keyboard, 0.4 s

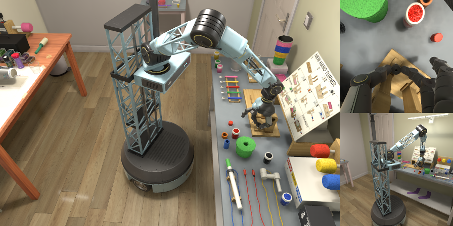R 471 1058 969, -1 100 1, -51 -2 86, 22, tips 0 -24 175, 30 94 176, 0 21 178, -30 106 172. Base. Camera 1132, -2 70 71, 100 3 0

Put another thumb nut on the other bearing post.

> a1 f8 s1 x15
